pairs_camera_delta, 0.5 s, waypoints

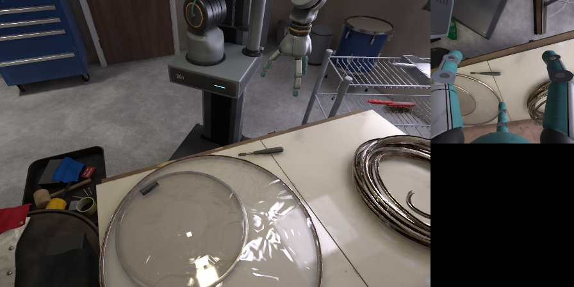R 241 -217 828, -1 71 71, 91 29 -28, 142, tips 0 -82 147, 71 41 147, -71 41 147. Camera 655, 1 -71 -71

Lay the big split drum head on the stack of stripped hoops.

position x=-11 y=+10 z=-3 rotation rx=+1.0 ry=+5.9 rz=+3.0
